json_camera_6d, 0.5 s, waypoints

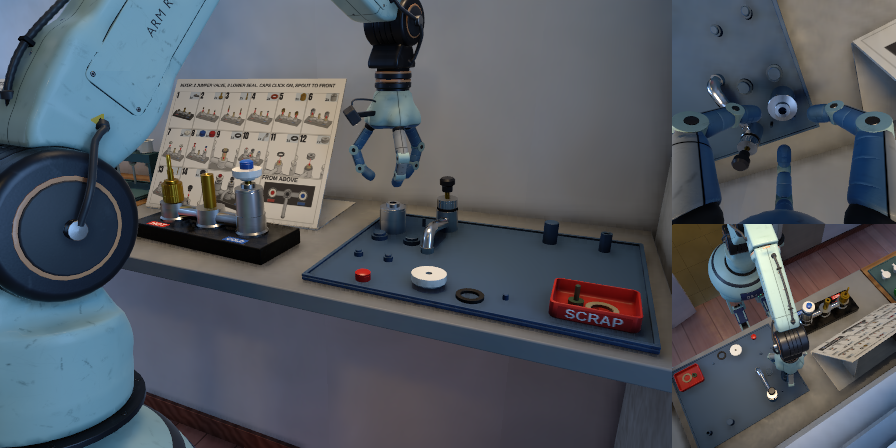R 96 -79 857, 2 95 32, -16 -32 94, 57, tips 0 -36 138, 32 18 138, -32 18 138. Base. Camera 308, -2 -95 -32
{"arm": {"position": [0.096, -0.079, 0.857], "rotation": [-0.988, 0.066, -0.142, -0.155, -0.317, 0.936], "gripper": 0.057, "thumb": [0.000, -0.036, 0.138], "index": [0.032, 0.018, 0.138], "middle": [-0.032, 0.018, 0.138]}, "base": [0.000, 0.000, 0.000]}

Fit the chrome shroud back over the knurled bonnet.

{"arm": {"position": [0.100, -0.015, 0.880], "rotation": [-0.984, 0.076, -0.160, -0.176, -0.313, 0.933], "gripper": 0.056, "thumb": [0.000, -0.036, 0.138], "index": [0.032, 0.018, 0.138], "middle": [-0.032, 0.018, 0.138]}, "base": [0.000, 0.000, 0.000]}
